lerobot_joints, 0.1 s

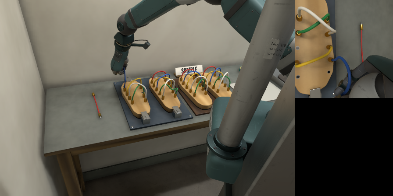R joints -66 52 75 36 -100, 363 582 106, 68 6 -73, -70 36 -62, 0, tips 16 39 124, 21 53 124, 5 50 122. Torso joints 683. Base. Camera -437 279 612, 77 18 -61, 27 -96 6
{"j1.pos": -65.6, "j2.pos": 51.8, "j3.pos": 75.2, "j4.pos": 36.0, "j5.pos": -100.1, "grip.pos": 0, "thumb_x.pos": 15.8, "thumb_y.pos": 38.6, "thumb_z.pos": 124.5, "index_x.pos": 21.3, "index_y.pos": 53.1, "index_z.pos": 124.4, "middle_x.pos": 4.7, "middle_y.pos": 50.3, "middle_z.pos": 122.2, "t1.pos": 682.8, "forward.pos": 0.0, "left.pos": 0.0, "turn_left.pos": 0.0}

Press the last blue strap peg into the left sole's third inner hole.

{"j1.pos": -65.5, "j2.pos": 47.4, "j3.pos": 82.2, "j4.pos": 29.0, "j5.pos": -91.8, "grip.pos": 0, "thumb_x.pos": 16.4, "thumb_y.pos": 40.4, "thumb_z.pos": 123.5, "index_x.pos": 21.0, "index_y.pos": 50.0, "index_z.pos": 123.3, "middle_x.pos": 4.7, "middle_y.pos": 50.2, "middle_z.pos": 122.2, "t1.pos": 682.8, "forward.pos": 0.0, "left.pos": 0.0, "turn_left.pos": 0.0}
